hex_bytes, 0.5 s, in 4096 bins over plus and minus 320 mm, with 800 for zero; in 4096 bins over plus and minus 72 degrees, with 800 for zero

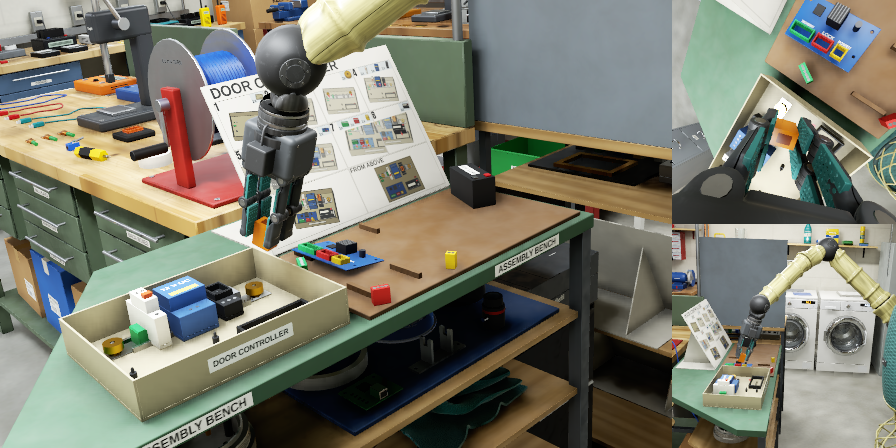R -128 364 997, -26 95 17, 79 31 -52, 27. Camera 487, -3 35 94, 100 10 0

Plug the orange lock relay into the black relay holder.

6C86E28F76268579BAFFD
